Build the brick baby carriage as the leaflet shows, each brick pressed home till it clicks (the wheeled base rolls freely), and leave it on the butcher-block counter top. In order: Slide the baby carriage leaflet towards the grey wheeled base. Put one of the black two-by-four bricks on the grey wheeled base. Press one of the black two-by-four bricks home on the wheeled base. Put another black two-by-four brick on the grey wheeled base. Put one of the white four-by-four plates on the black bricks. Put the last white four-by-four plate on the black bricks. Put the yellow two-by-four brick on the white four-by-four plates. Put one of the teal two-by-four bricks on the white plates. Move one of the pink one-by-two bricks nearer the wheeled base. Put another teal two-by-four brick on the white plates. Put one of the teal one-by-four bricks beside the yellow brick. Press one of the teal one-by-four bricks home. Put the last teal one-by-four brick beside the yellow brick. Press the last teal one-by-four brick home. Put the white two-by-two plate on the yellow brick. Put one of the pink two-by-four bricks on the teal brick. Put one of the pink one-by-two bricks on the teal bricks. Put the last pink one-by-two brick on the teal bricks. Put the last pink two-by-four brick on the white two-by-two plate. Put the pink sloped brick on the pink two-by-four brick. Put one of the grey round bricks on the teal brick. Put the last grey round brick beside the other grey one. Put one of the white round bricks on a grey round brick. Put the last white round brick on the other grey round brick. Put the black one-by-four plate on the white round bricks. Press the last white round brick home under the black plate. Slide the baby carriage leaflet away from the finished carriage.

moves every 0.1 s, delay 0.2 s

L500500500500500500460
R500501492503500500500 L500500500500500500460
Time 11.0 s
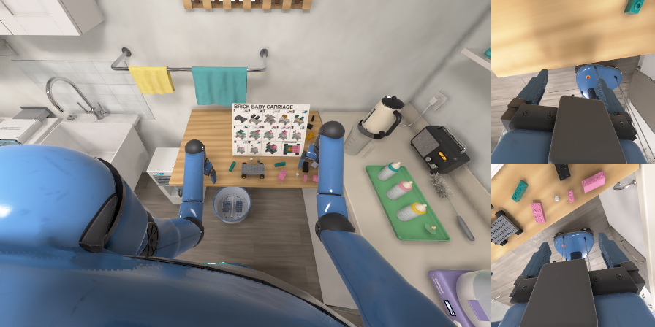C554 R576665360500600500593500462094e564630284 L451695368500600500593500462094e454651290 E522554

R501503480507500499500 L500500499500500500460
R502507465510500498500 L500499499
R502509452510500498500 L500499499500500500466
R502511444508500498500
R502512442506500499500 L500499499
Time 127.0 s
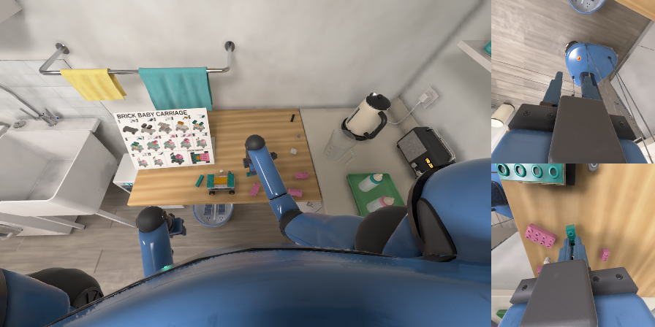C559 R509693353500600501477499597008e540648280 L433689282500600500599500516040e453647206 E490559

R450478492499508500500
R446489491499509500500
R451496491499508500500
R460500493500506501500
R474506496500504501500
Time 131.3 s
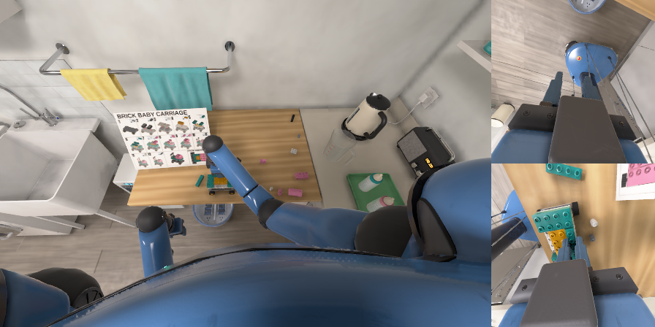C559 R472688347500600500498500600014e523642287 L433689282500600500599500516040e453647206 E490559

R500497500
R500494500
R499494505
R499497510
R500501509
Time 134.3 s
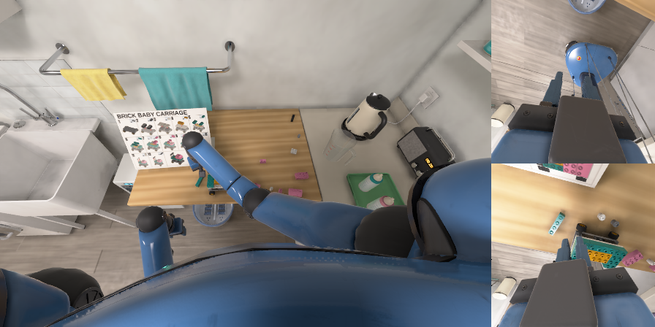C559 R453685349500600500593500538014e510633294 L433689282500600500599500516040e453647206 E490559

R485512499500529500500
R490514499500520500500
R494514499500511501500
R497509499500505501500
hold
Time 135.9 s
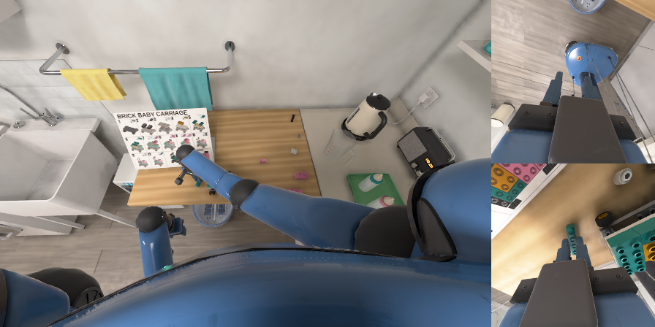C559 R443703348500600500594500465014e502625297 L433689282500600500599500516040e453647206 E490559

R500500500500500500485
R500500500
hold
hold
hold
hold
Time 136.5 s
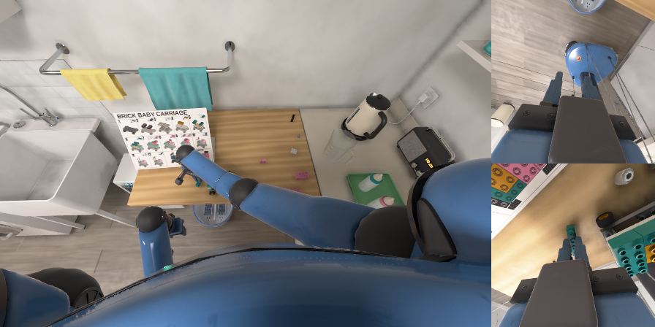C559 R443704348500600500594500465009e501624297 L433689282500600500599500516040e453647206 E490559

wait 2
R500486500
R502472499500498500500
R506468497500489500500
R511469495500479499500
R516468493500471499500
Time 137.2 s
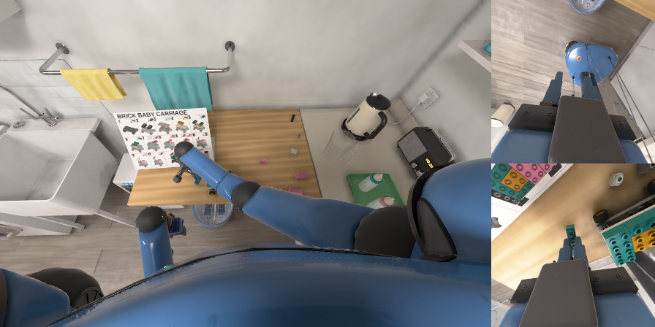C559 R444696348500600500595501469008e503627296 L433689282500600500599500516040e453647206 E490559

R519469491499465500500
R520477491499462499500
R520486491500461499500
R521492490500460499500
R521495490500461499500
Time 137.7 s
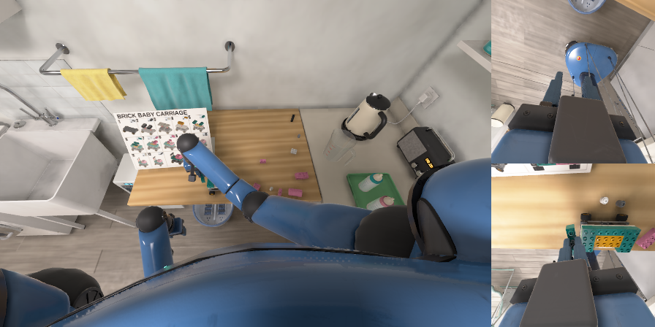C559 R452681344500600500596500529008e510634291 L433689282500600500599500516040e453647206 E490559

R521497491500461499500
R521498491500461500500
R520499491500462500500
R519500491500462500500
R517500493501466500500
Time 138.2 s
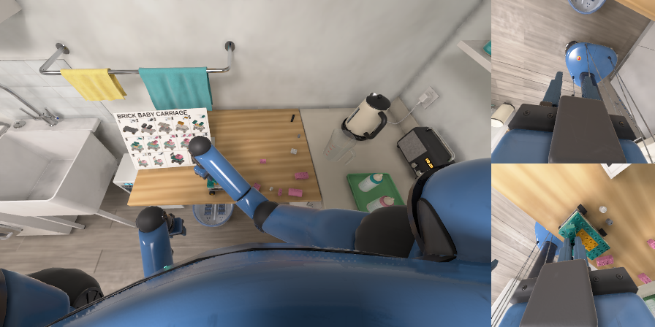C559 R464679338499600501550500587008e519641285 L433689282500600500599500516040e453647206 E490559

R514502494501472500500
R510507495500481499500
R506510497499490499500
R502508499499496499500
hold
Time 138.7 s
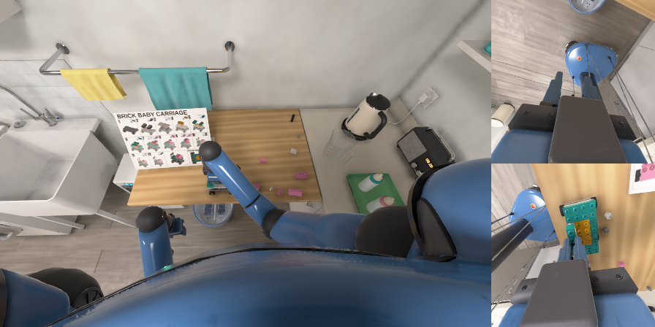C559 R472681335499600501500499600008e525645280 L433689282500600500599500516040e453647206 E490559

hold
hold
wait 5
R501501500
R501503500
R501505500
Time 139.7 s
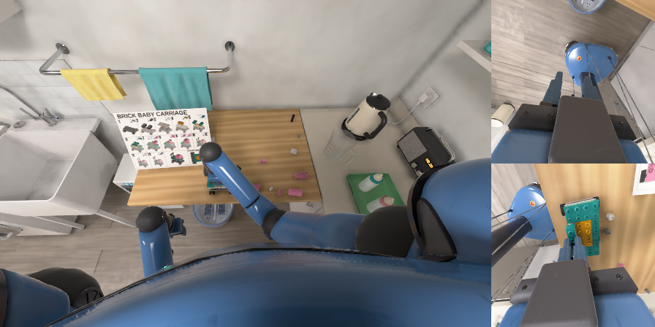C559 R472682335500600500498500600008e526645280 L433689282500600500599500516040e453647206 E490559

R501505500
R500505500
R500505500
R500505500
R500505501
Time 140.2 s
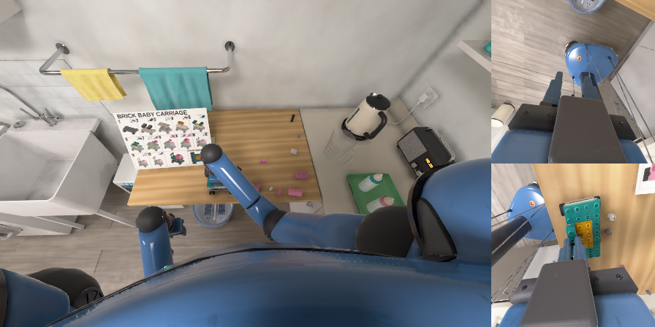C559 R472685335500600500498500600008e526646279 L433689282500600500599500516040e453647206 E490559

R500505501
R500505500
R500504500
R500503500
R500502500
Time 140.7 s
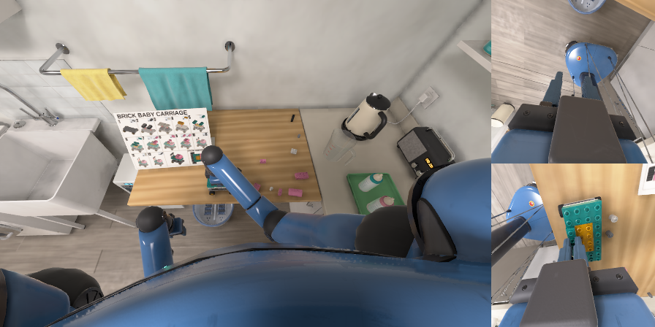C559 R472688335500600500498500600008e527646279 L433689282500600500599500516040e453647206 E490559

R500502500
R500503500
R500500500
hold
hold
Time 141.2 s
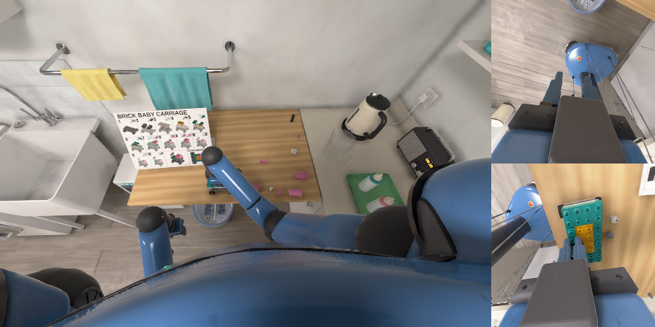C559 R472688335500600501498499600008e527646279 L433689282500600500599500516040e453647207 E490559

hold
hold
hold
R501498501
R501497501
hold
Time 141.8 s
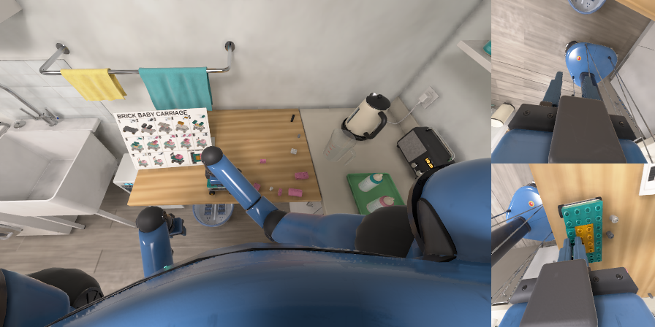C559 R472688335500600500498500600008e527646279 L433689282500600500599500516040e453647206 E490559

hold
R500499500
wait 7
R499500499
R499501499
R500502500
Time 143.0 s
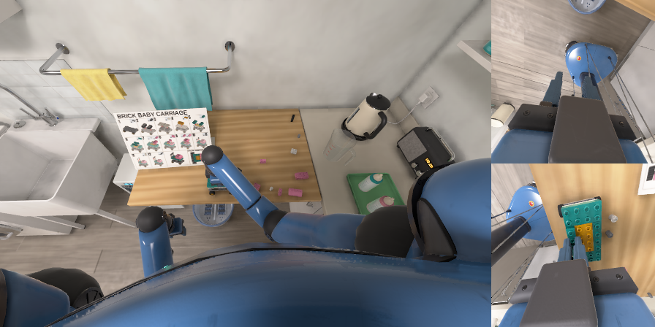C559 R472688335500600500498500600008e527646279 L433689282500600500599500516040e453647206 E490559

R500503501
R500502500
R500502500
R500504500
R500500500
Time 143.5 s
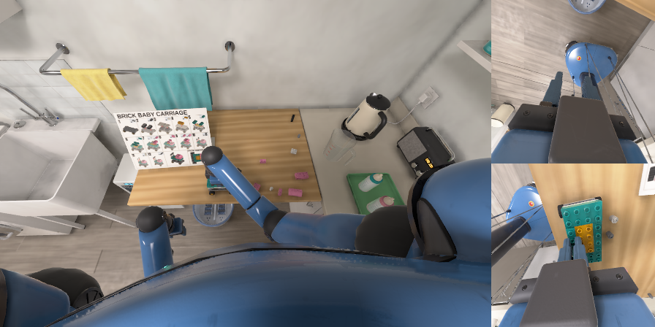C559 R472688335500600500498500600008e527646279 L433689282500600500599500516040e453647206 E490559

hold
hold
hold
hold
hold
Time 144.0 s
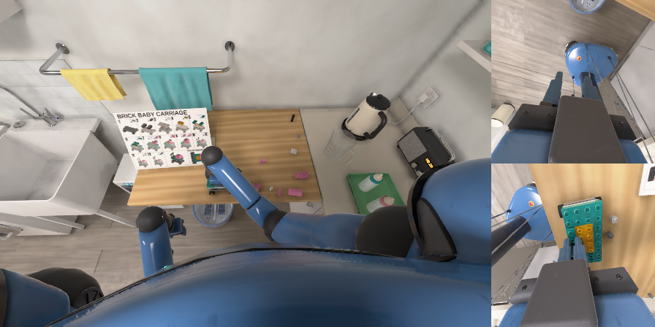C559 R472688335500600500498500600008e527646279 L433689282500600500599500516040e453647206 E490559

R500500500500500500515
R501500500500500500506
hold
R500500500
hold
hold
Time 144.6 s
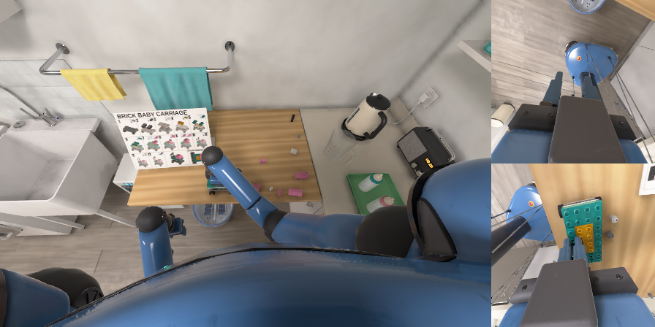C559 R472688335500600500498500600011e527646279 L433689282500600500599500516040e453647206 E490559

hold
R500497501
R500495500
R500495495
R500497489
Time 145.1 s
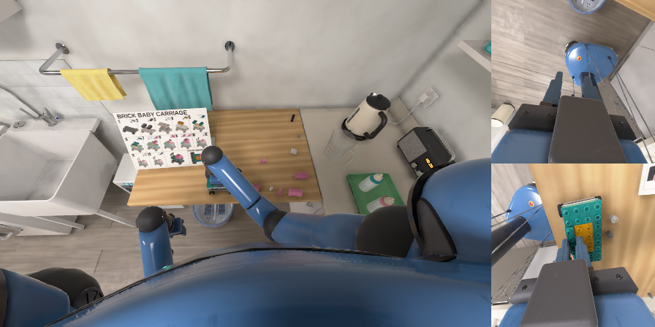C559 R472688335500600500498500600014e527646279 L433689282500600500599500516040e453647206 E490559

R501501491
R500504496
R500506499
R500507500
R501510500
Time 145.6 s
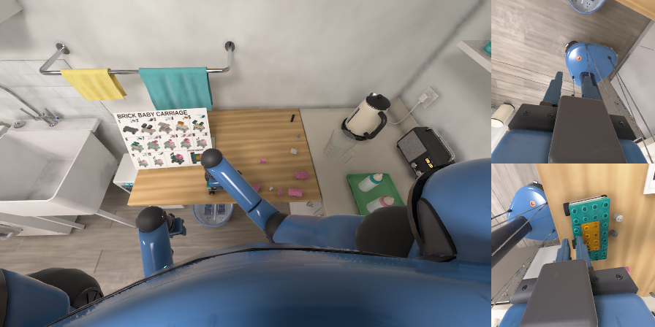C559 R472688332500600501498499600015e528647277 L433689282500600500599500516040e453647206 E490559

R501511500
R501511499
hold
hold
hold
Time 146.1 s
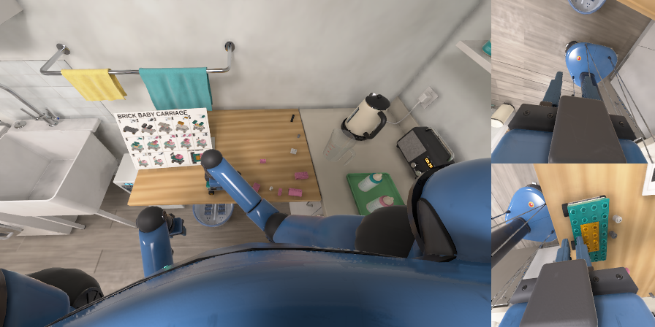C559 R472689333499600502498498600015e528647278 L433689282500600500599500516040e453647207 E490559

hold
hold
R503510498
R503503498
R503496499498500499514
R507490504
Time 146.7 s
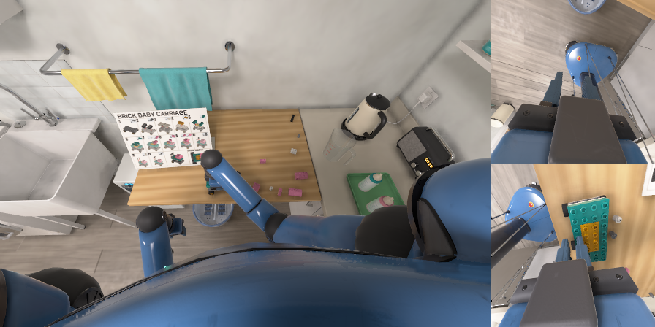C559 R472688333499600502498498600015e528647278 L433689282500600500599500516040e453647207 E490559

R515487510499501500500
R529493518499503500500
R542499526500505500500
R550502532500506500500
R554503535500506500500
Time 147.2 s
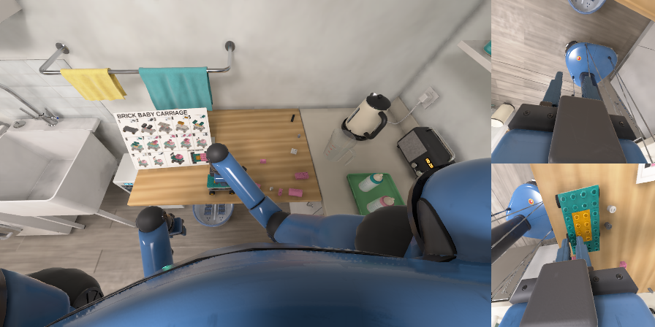C559 R480685337500600500500500600014e530647279 L433689282500600500599500516040e453647206 E490559

R555504536500505500500
R555505535500505499500
R554505535501506499500
R554505535501506499500
R554506535500506499500
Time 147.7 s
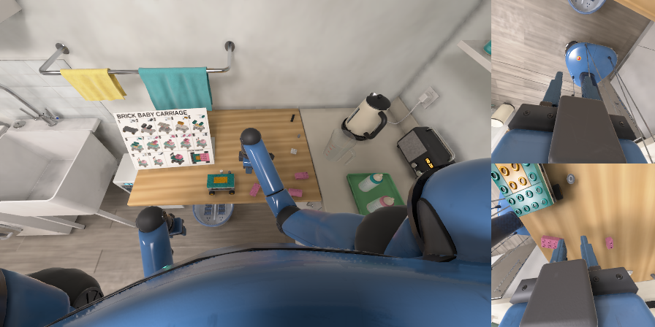C559 R509686355500600499511501599029e539647283 L433689282500600500599500516040e453647206 E490559

R554507535500506500500
R554507536501506500500
R555507536501506499500
R555508535501506499500
R553509534501506499500
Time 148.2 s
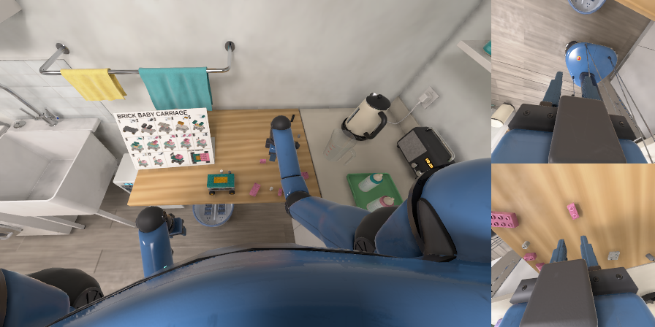C559 R539690374499600500523501597029e547643295 L433689282500600500599500516040e453647206 E490559

R548508532500505499500
R541507528500504499500
R528510519501503500500
R515512510
R505508504
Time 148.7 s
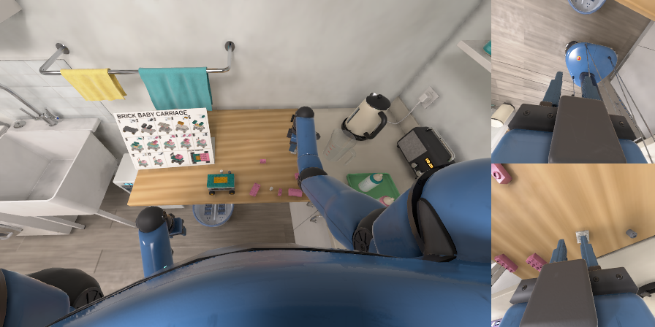C559 R567695391500600499532501595029e558631312 L433689282500600500599500516040e453647206 E490559

hold
hold
hold
hold
hold
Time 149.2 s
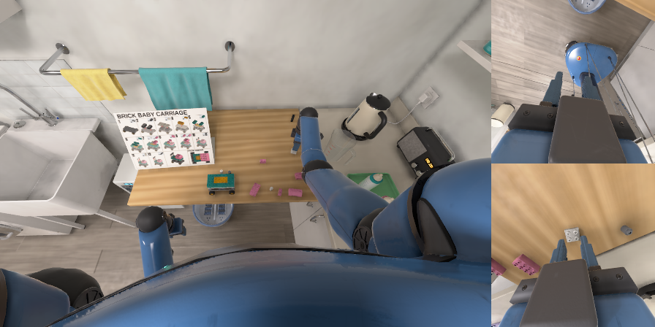C559 R571698394500600500533500594029e560628316 L433689282500600500599500516040e453647206 E490559

R500509500
R499518499
R499518499
R500514499
R500508500
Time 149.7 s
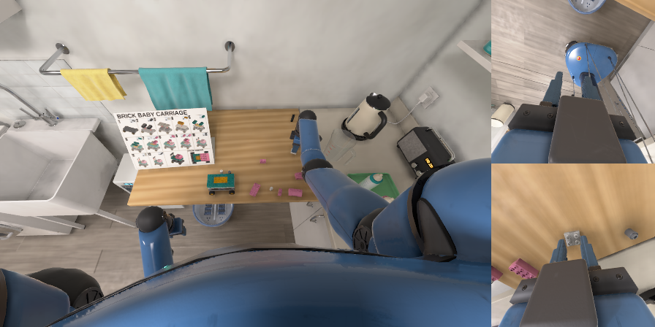C559 R571704394500600500533500594029e560628316 L433689282500600500599500516040e453647206 E490559

R500504500
hold
hold
R500500500500500500471
hold
hold
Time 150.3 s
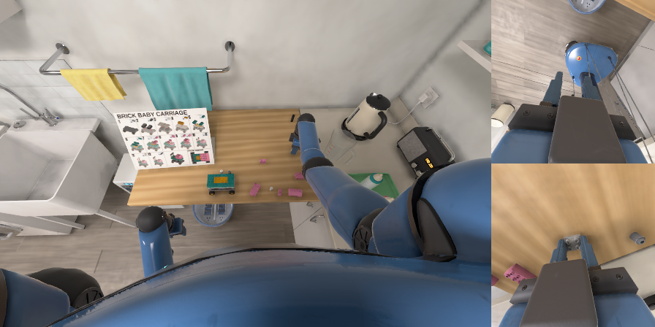C559 R571707394500600500533500594029e560627317 L433689282500600500599500516040e453647206 E490559

hold
hold
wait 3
R499486499
R497474498
R488475493500499500500
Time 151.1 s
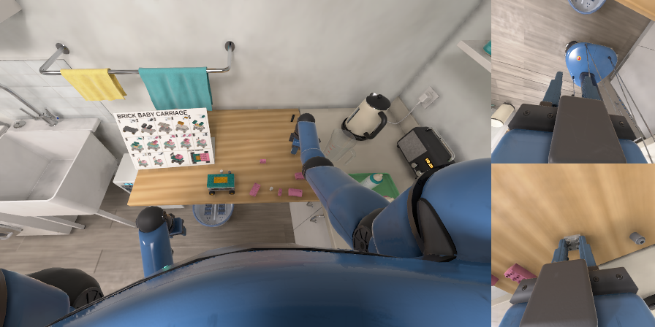C559 R571707394500600500533500594024e560626318 L433689282500600500599500516040e453647206 E490559

R476482487499498500500
R462486480499496500500
R451487474500495500500
R446488471500495500500
R444489470499494500500
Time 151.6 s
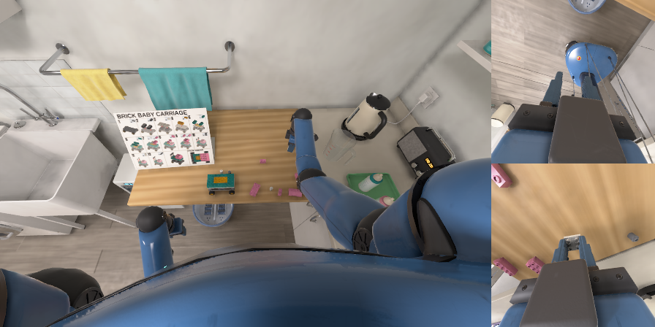C559 R561695389500600500530500595024e555634309 L433689282500600500599500516040e453647206 E490559

R444489470499494500500
R444490470499494500500
R444490471499494501500
R443491471499495501500
R443491470500495500500
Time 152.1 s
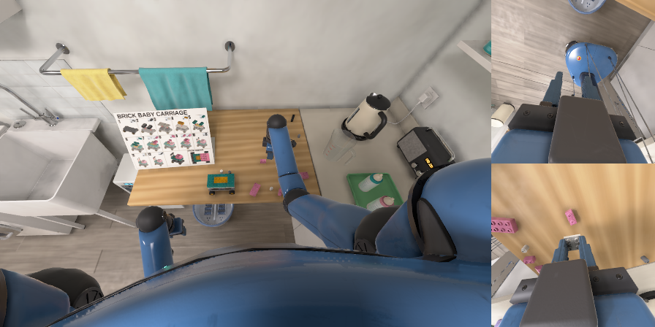C559 R530689373501600500520499598024e544643295 L433689282500600500599500516040e453647206 E490559

R444492470500494500500
R444493470499494501500
R443494470499494501500
R443495471500494501500
R445496472500494500500
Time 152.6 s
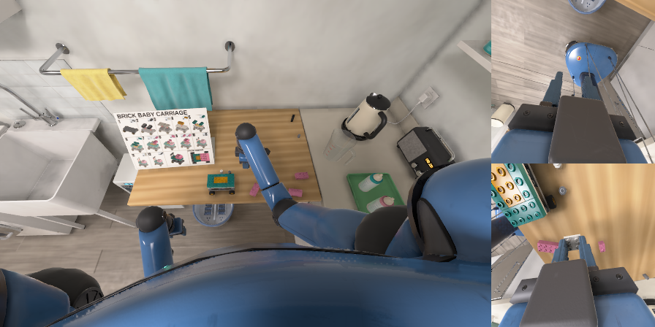C559 R499684357501600500509500600024e534645288 L433689282500600500599500516040e453647206 E490559

R452497475499495500500
R461499479499496501500
R474505486
R487510492500499501500
R495508497
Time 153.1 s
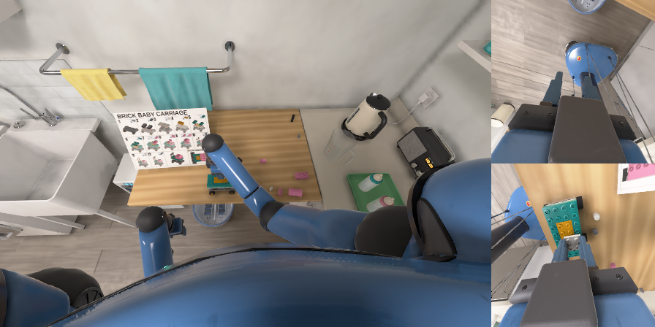C559 R472683343501600500499500600024e523643285 L433689282500600500599500516040e453647206 E490559

hold
hold
hold
hold
hold
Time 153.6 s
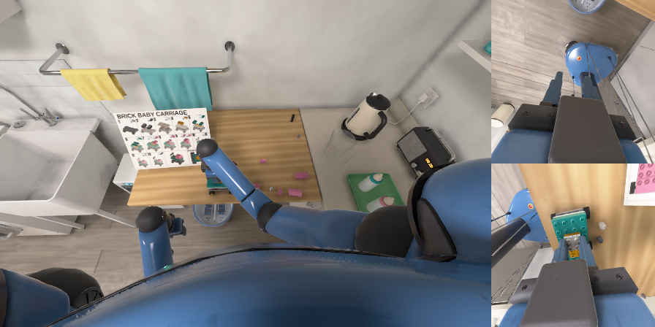C559 R468686341500600500498500600024e522643284 L433689282500600500599500516040e453647206 E490559

hold
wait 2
R500500500
R500501500500499500500
R500502500
R501502499
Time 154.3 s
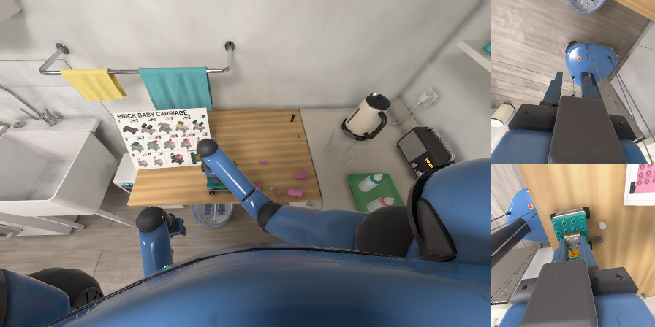C559 R468686341500600500498500600024e522643284 L433689282500600500599500516040e453647206 E490559

R501502499
R500502500
R500502500
R500502500
R500504500
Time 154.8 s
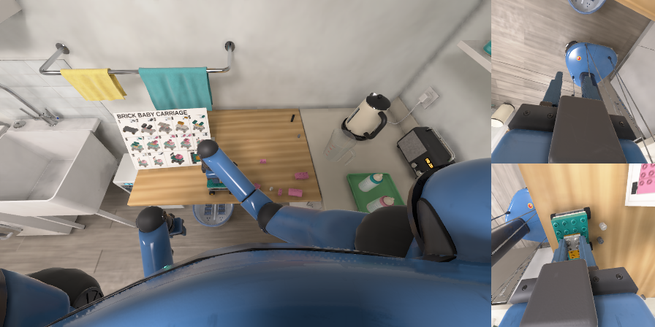C559 R468687341500600500498500600024e522643284 L433689282500600500599500516040e453647206 E490559

R500507500
R501510500
R501511500
R501510500
hold
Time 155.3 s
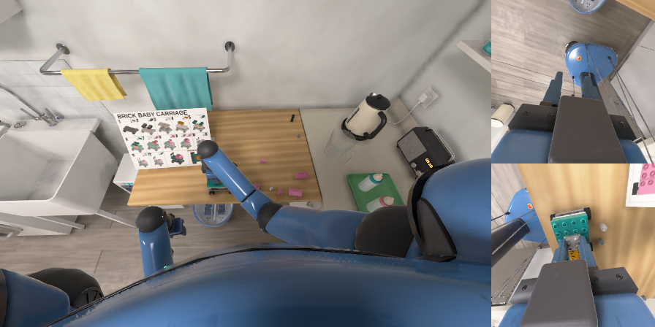C559 R468688342500600500498500600024e522643285 L433689282500600500599500516040e453647207 E490559

hold
R501505500
R502501500499500499515
R501500500499500499505
R500500500500500500500
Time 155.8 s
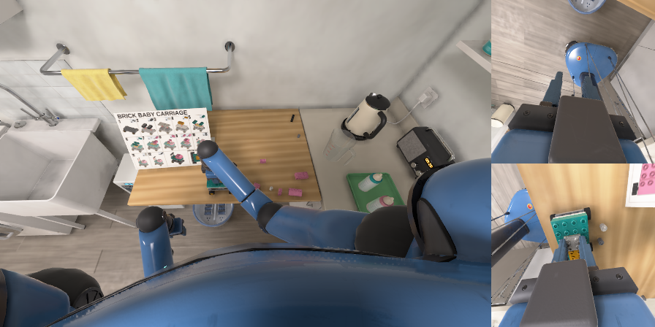C559 R468688342499600500498500600024e522643285 L433689282500600500599500516040e453647207 E490559

hold
hold
R500496499
R502492500500500500540
R510493503500501500540
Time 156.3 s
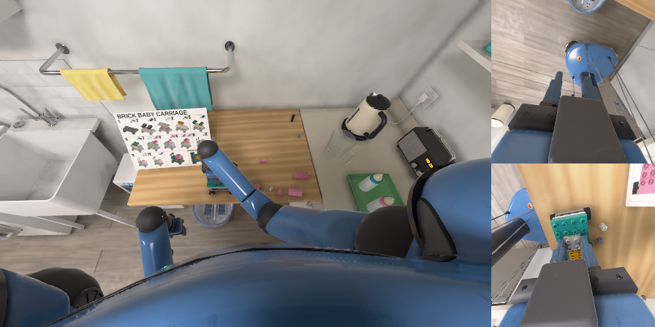C559 R468688341500600500498500600029e522643284 L433689282500600500599500516040e453647206 E490559

R521497505500503500540
R535500507500505500540
R547502510500506500529
R553504511500508500500
R556506511500509499500
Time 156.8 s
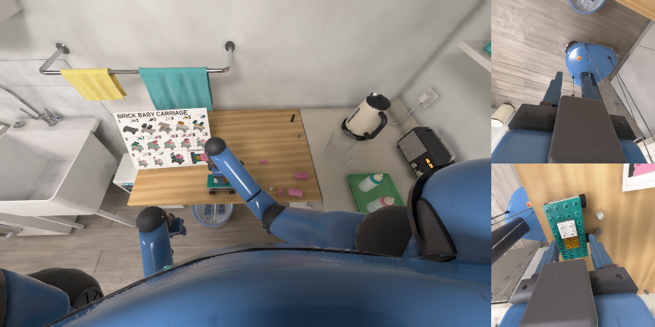C559 R477685343500600500502500600066e527645283 L433689282500600500599500516040e453647206 E490559

R555509509500511499500
R551511506500513500500
R539512498500514500500
R527513488500515499500
R513513476500515499500
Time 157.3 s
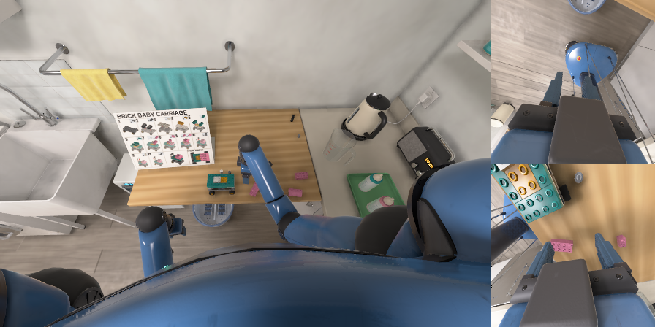C559 R507689348499600500521500598081e540649277 L433689282500600500599500516040e453647206 E490559

R502512469500513499500
R498513476500508500500
R498513487500504500500
R499509495
hold
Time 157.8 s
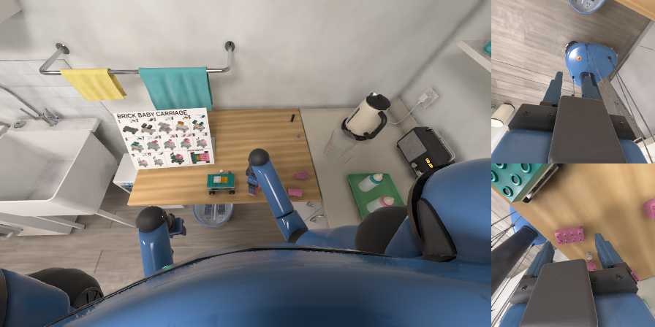C559 R514697336500600500544500590081e546652265 L433689282500600500599500516040e453647206 E490559

R500500500500500500500
hold
hold
hold
hold
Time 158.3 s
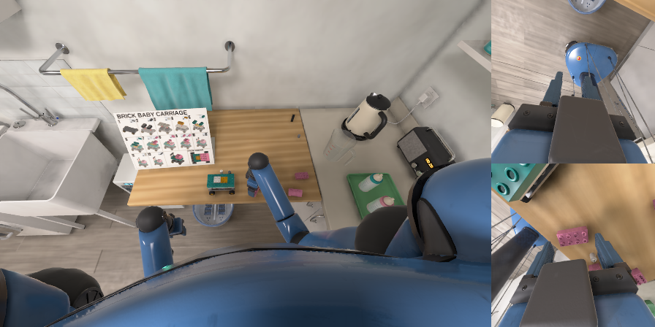C559 R513699335500600500546500589081e547652263 L433689282500600500599500516040e453647206 E490559

R500508500
R500515500
R500517500
R500515500500500500460
R500509500500500500460
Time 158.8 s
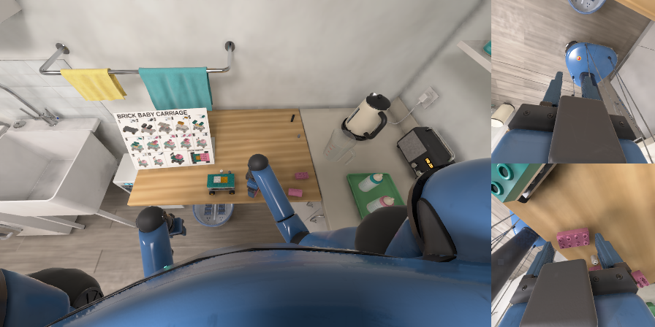C559 R513703335500600500545500589081e547652263 L433689282500600500599500516040e453647206 E490559

R500503500500500500460
R500500500500500500460
R500500500500500500460
R500500500501500500490
R500500500500500500490
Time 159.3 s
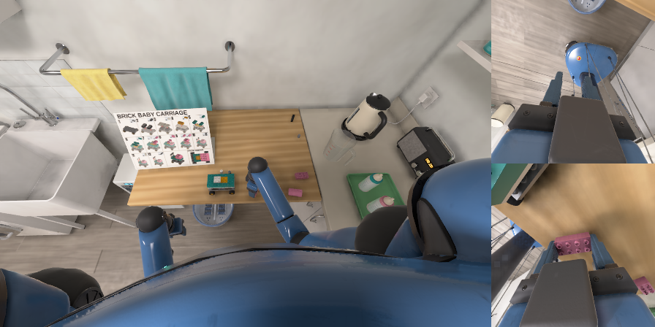C559 R513707335500600499545500589063e547652263 L433689282500600500599500516040e453647206 E490559

R500500499500500500490
hold
R500500500
hold
hold
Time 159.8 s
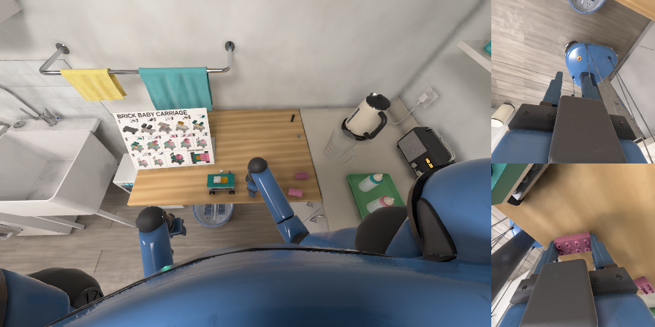C559 R513707335500600500546500589062e547652263 L433689282500600500599500516040e453647206 E490559

hold
R500487500
R502474502500499500500
R506473511500496500500
R508477520500493500500
R500478526500490500500
R488480527500487500500
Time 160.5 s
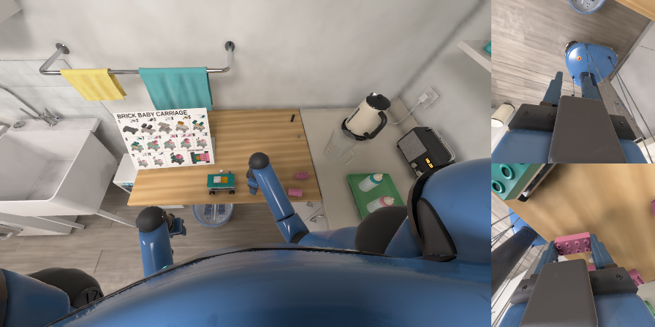C559 R515698337500600500543500590062e547652265 L433689282500600500599500516040e453647206 E490559

R470481523500486500500
R454481515500487500500
R445484506500488500500
R442488498500489500500
R441492491500491500500
